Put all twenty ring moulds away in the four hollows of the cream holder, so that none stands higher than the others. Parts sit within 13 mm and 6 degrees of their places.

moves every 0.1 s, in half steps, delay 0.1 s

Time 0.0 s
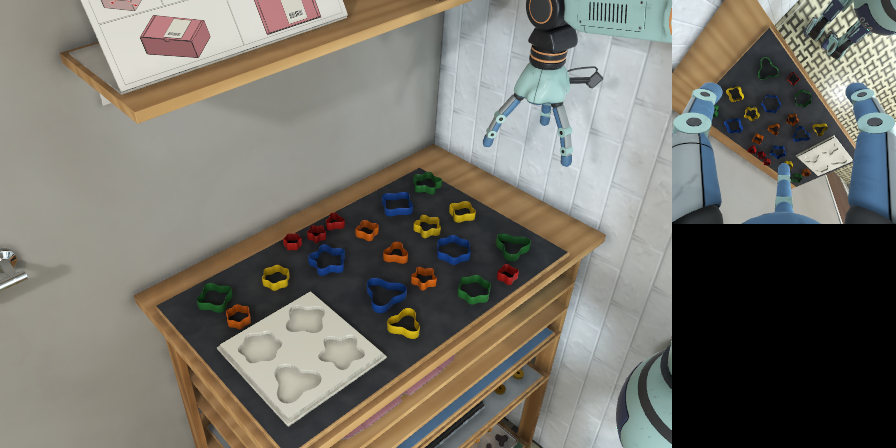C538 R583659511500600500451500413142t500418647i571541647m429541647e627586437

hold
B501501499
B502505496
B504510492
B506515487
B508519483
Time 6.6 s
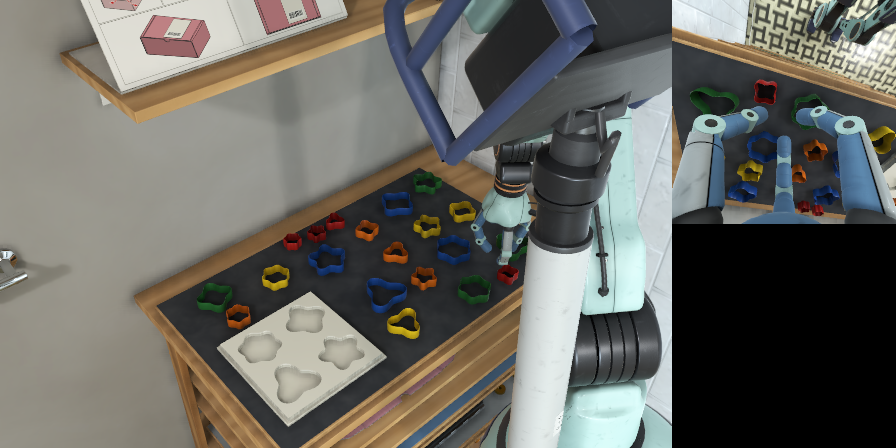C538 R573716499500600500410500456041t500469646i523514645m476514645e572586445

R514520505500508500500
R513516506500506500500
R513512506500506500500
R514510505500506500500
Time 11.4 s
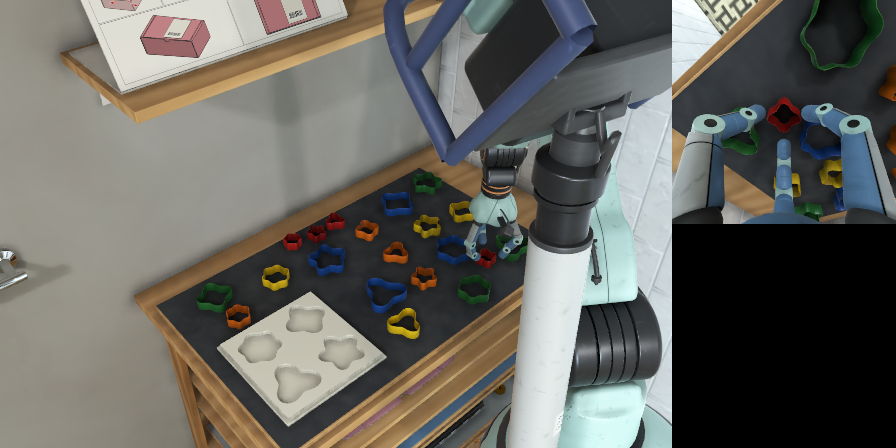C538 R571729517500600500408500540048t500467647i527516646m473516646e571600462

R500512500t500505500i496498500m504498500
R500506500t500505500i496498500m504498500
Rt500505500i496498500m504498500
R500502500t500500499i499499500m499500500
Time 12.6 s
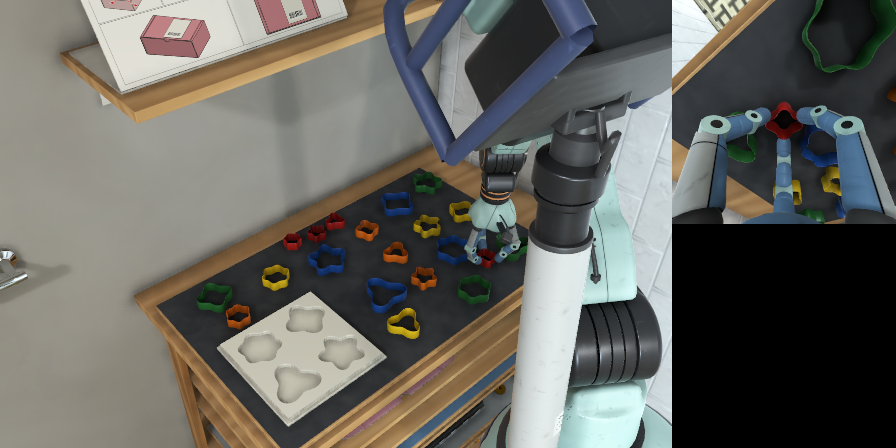C538 R571732517500600500408500540036t500474646i522513646m477513646e571601464

R500480500
R500474500
R498472499
R493470496500498500500
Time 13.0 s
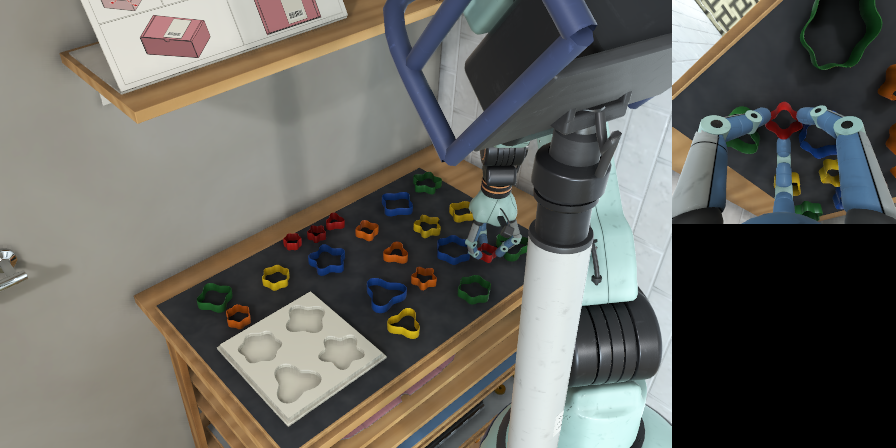C538 R571728517500600500408500540036t500474646i522513646m477513646e571599462

R477470490500496500500
R459472483500494500500
R437480472500490500500
R419488462500486500500
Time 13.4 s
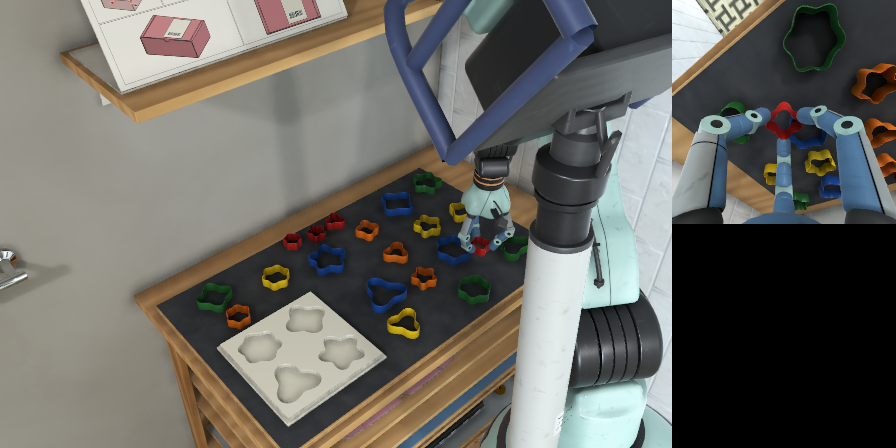C538 R565721514500600501407500537036t500474646i522513646m477513646e569595457

R408494457500484500500
R405498457500482500500
R402500454499482502500t500503500m506498498
R402500454499482502500
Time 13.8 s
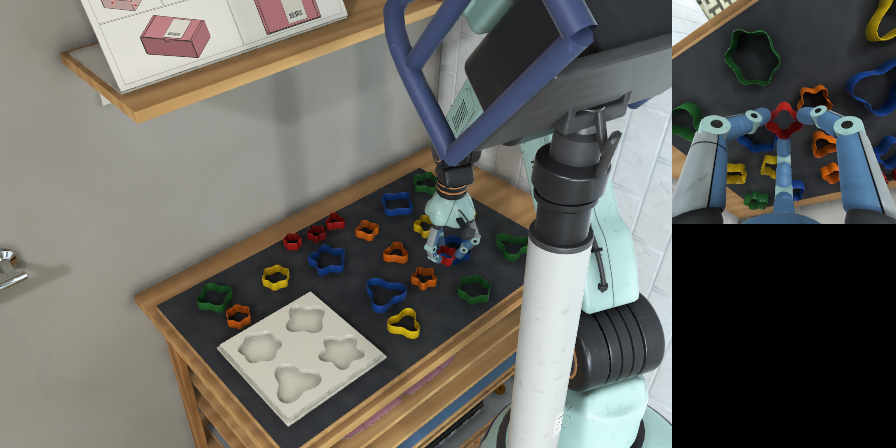C538 R545720505501600501403500525036t500474646i522513646m477513646e560592451

R401500456499484502500
R401500456499484502500
R402500454499482502500
R402500454500482500500
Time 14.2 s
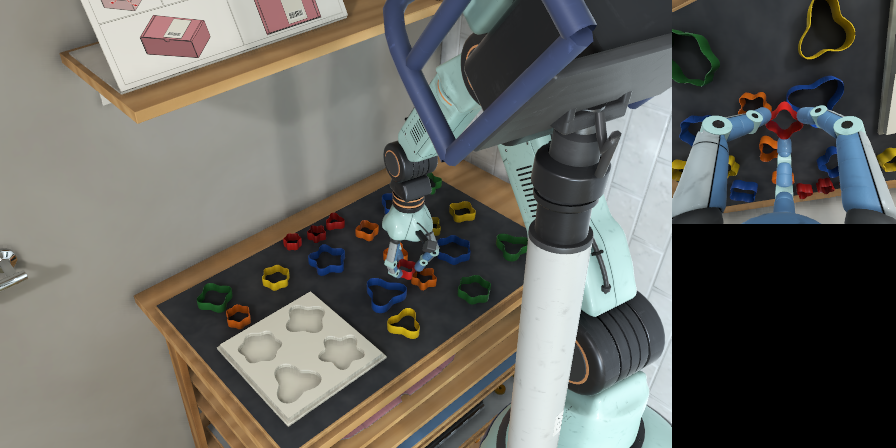C538 R523720495500600500401500513036t500474647i522513646m477514646e551592446

R401500456500482500500
R402502454499484502500
R402502454499484502500
R403504456499482502500
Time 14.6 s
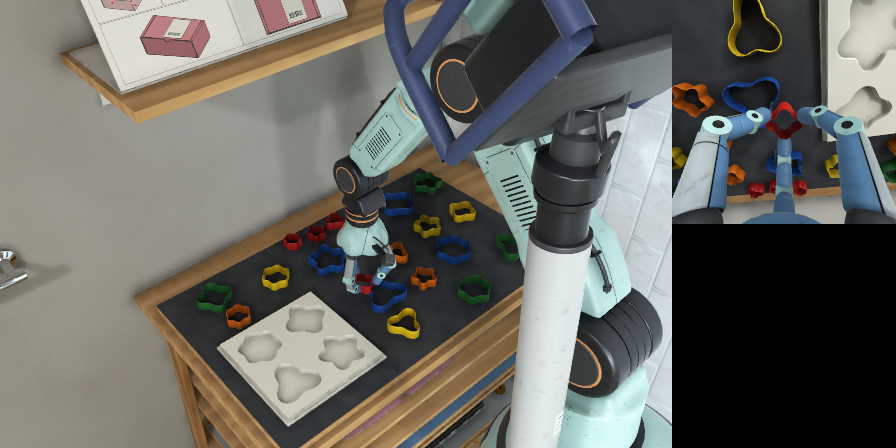C538 R502721485501600500400501500036t500475647i522513646m477514646e540594442

R405506457499482502500
R411508459499484502500
R425506467500488503500
R444506475500492503500
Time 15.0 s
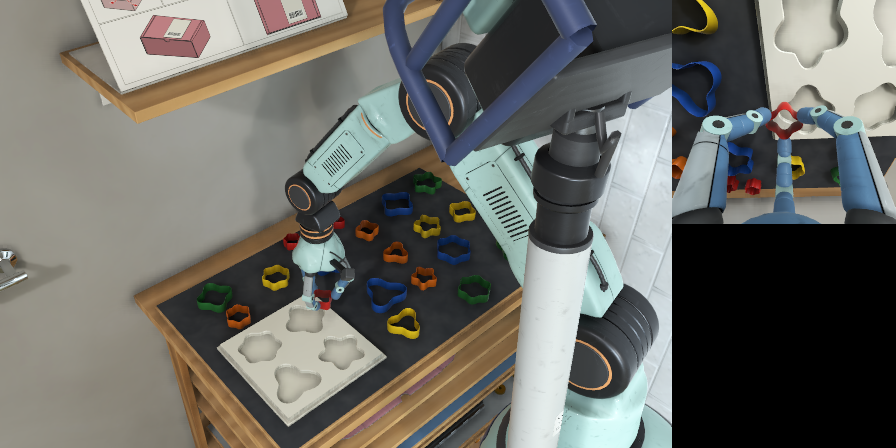C538 R482722477501600500401501487036t500475647i522513646m477514646e530598439

R468504485500494500500i495499499m505496498
R487504494
R496502499
hold
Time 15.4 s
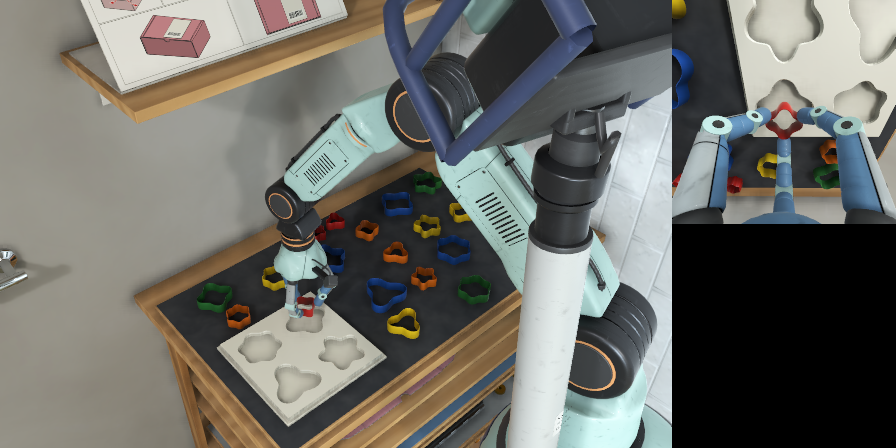C538 R475723474501600500401501484036t500474647i522513647m477513646e526600437

hold
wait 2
R500500500500498500500
R499502502498496499500
R499506502497496497500
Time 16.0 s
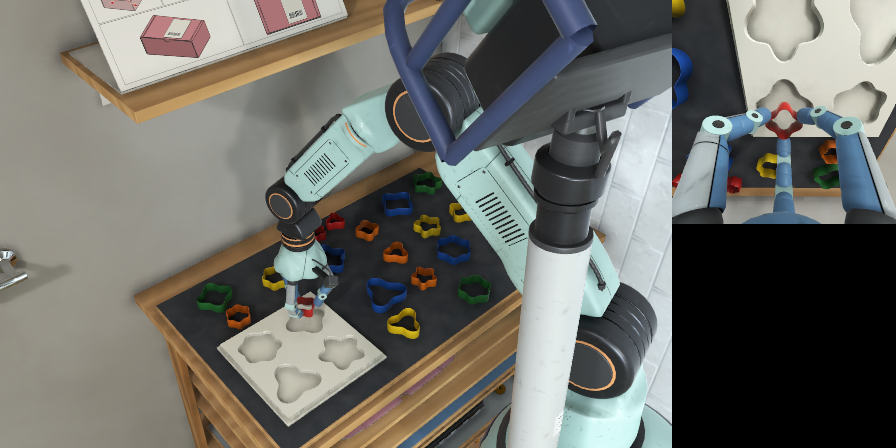C538 R475723474501600500401501483036t500474647i522513647m477513646e526600437

R499512502498496499500
R500516500
R500518500
R500520500
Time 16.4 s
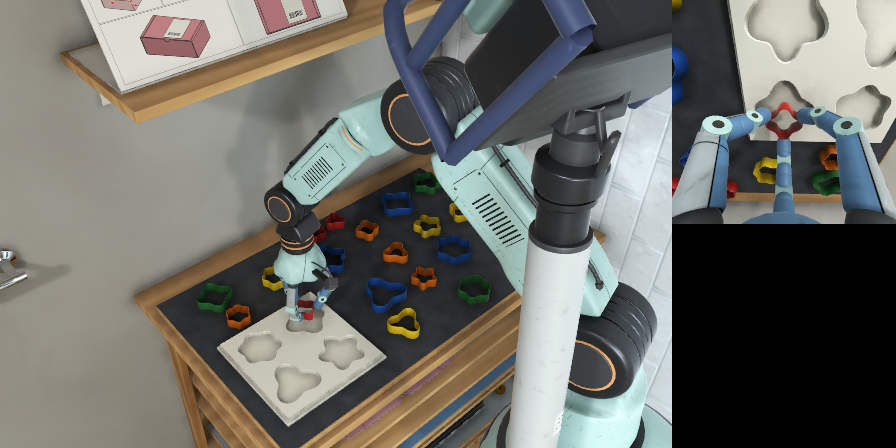C538 R475725474502600499402501481036t500474647i522513647m477513646e524602439

R500520500
R500518500
R500514500
hold
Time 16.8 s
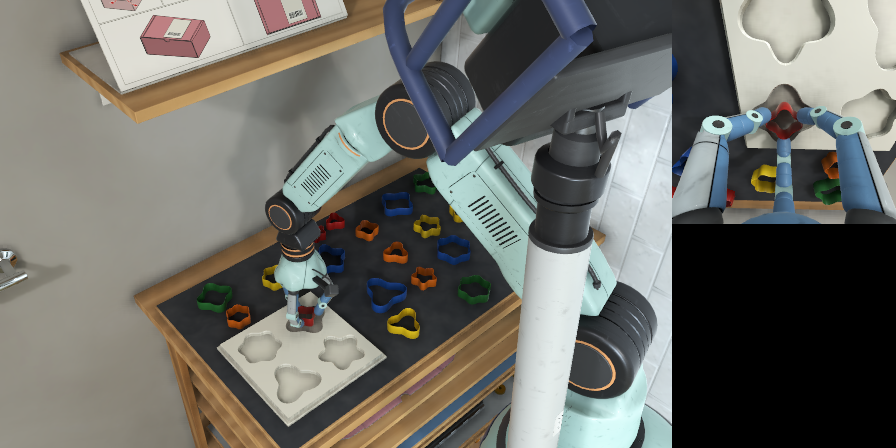C538 R475729474502600499402501481036t500474647i522513647m477513646e523604440

R500502500
hold
hold
Ri496499498m506498498
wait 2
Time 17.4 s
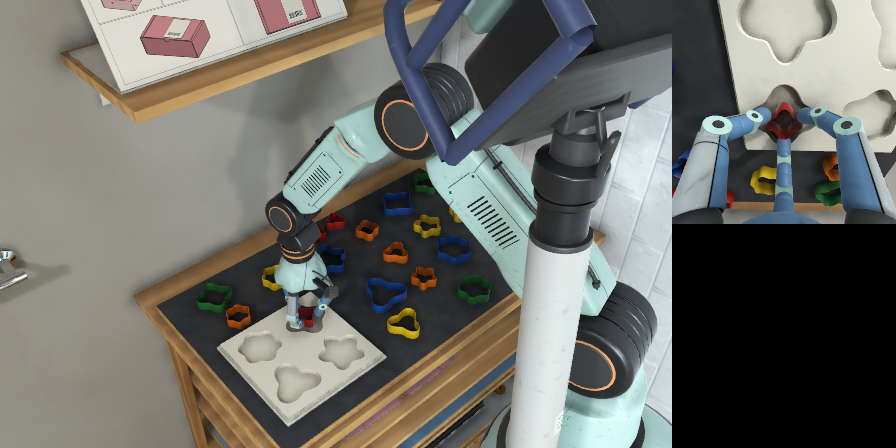C538 R475730474501600499402501481036t500474647i522513646m477513646e522605440

R500502500t500501499i498499499m503499499
R500504500t500499500i500500501m500499500
Rt500498500i502501500m498501500
Rt500496500i503502500m496502500
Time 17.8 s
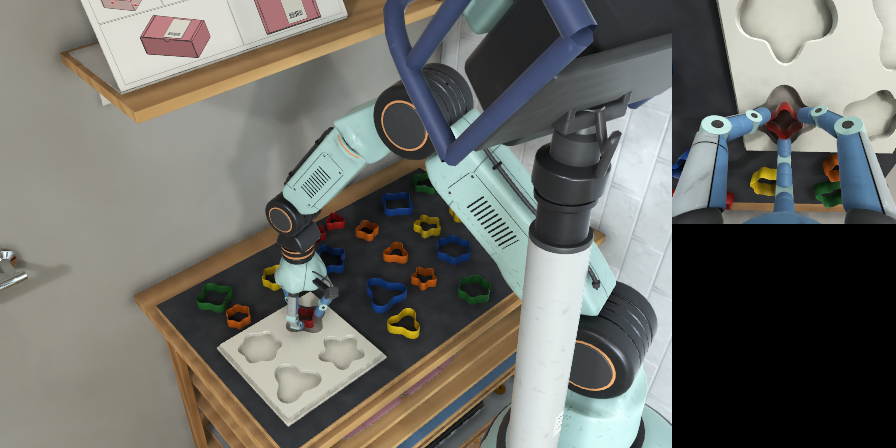C538 R475730474501600499402501481037t500474647i523513647m477514647e522605440

hold
Rt500497500i502502500m498501500
Ri502501500
R500496500
R500490500
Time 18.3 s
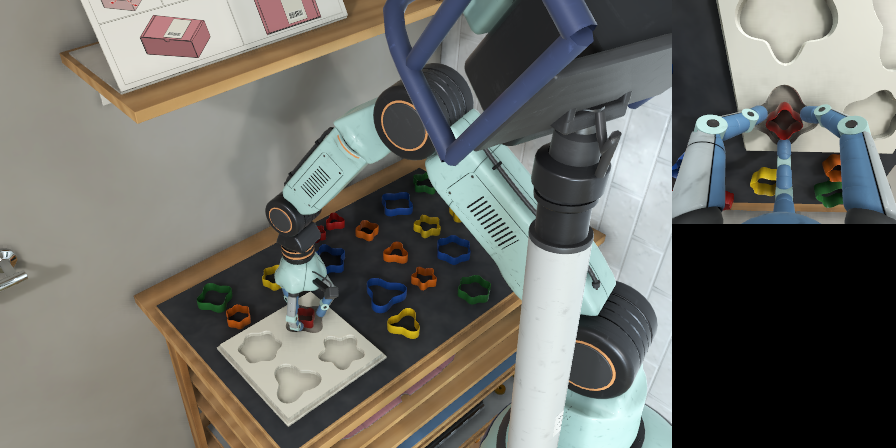C538 R475731474501600499402501481045t500470647i526515646m473516647e522605440

R500484500
R500480500
R502478504
R505476510t500494500i505503500m495503500
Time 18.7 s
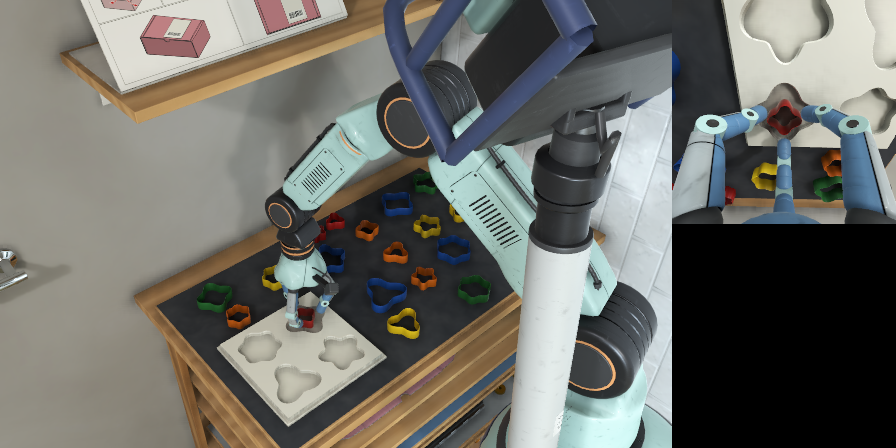C538 R475727474501600499402501481045t500469647i527516646m473516647e523603439

R512478523498502499500
R520480541500504500500i504502500m496502500
R530488563500506500500
R538494578500506500500
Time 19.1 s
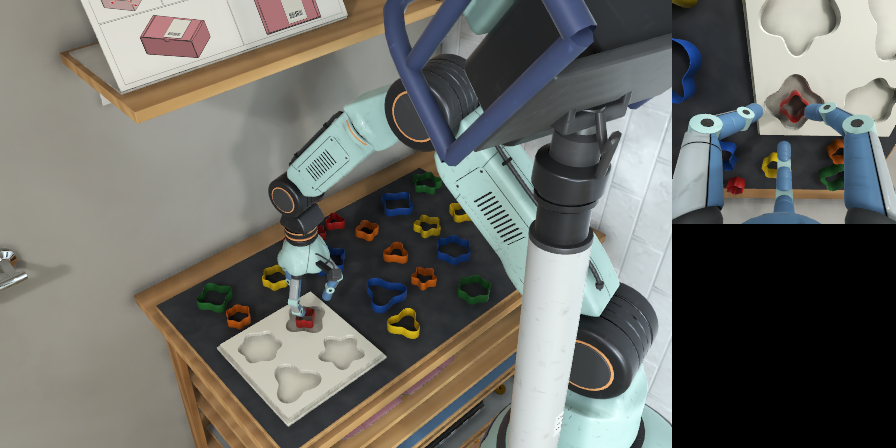C538 R478723479502600499402501482055t500464647i531518646m469518647e527602440

R541498587500506500500
R543500591500506500500
R545502592500508500500
R543502591502508501500
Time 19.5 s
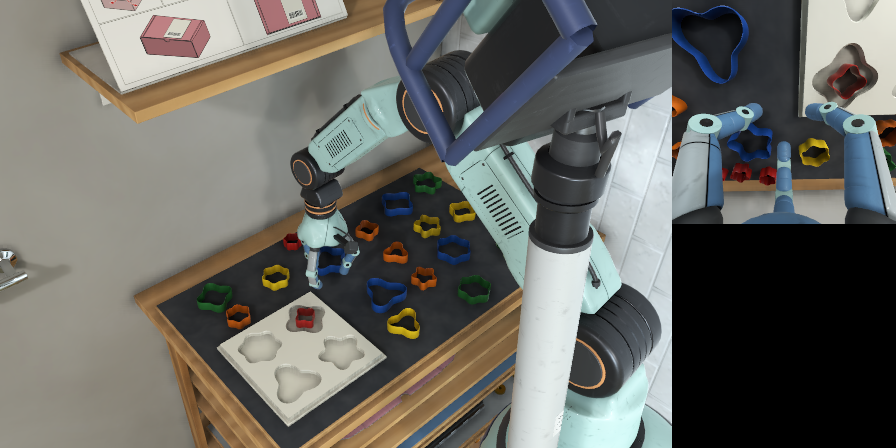C538 R487722497501600498401501487056t500463647i531518646m469518647e531605449

R543502591502508501500
R545500592501506498500
R546502590501506498500
R544506589502508501500
